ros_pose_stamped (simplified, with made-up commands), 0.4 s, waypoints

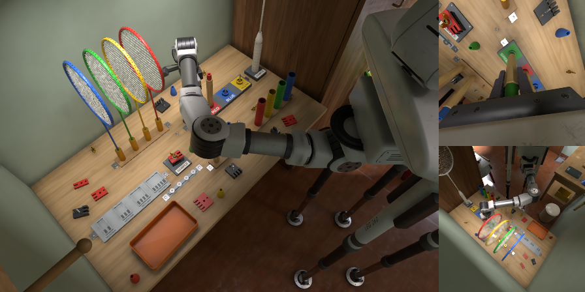R 675 -359 178, 0 0 -100, 40 -92 0, 23. Base. Camera 574 429 1092, 0 -52 -85, -100 0 0
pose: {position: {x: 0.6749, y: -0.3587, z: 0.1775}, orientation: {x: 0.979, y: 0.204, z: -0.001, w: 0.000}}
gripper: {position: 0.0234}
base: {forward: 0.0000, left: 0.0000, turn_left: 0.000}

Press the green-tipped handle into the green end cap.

pose: {position: {x: 0.6741, y: -0.3588, z: 0.1414}, orientation: {x: 0.979, y: 0.204, z: -0.001, w: 0.000}}
gripper: {position: 0.0126}
base: {forward: -0.0001, left: 0.0001, turn_left: 0.000}
